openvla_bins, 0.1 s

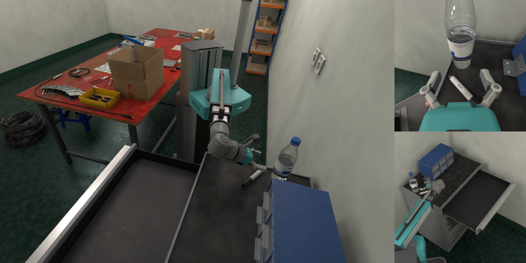R 255 118 795, 90 34 28, 0 63 -78, 70. Camera 774, 6 -78 -63

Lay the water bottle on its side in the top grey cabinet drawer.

132 129 128 128 127 129 254
